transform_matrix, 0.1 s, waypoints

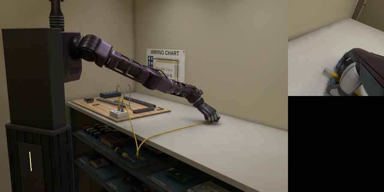R 486 -632 853, 37 -16 -92, -40 -92 0, 14, tips 14 21 91, 14 58 91, 5 37 62, -8 33 56, -18 33 50. Base. Camera -1001 -890 1287, 90 40 -20, 40 -92 0
matrix: 0.838 -0.403 0.367 0.486 -0.369 -0.915 -0.163 -0.632 0.401 0.002 -0.916 0.853; gripper: 0.014; thumb: 0.014 0.021 0.091; index: 0.014 0.058 0.091; middle: 0.005 0.037 0.062; ring: -0.008 0.033 0.056; little: -0.018 0.033 0.050
base: 0.000 0.000 0.000

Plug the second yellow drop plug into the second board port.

matrix: 0.841 -0.392 0.372 0.484 -0.358 -0.920 -0.158 -0.637 0.404 0.000 -0.915 0.855; gripper: 0.013; index: 0.014 0.058 0.092; ring: -0.008 0.034 0.056
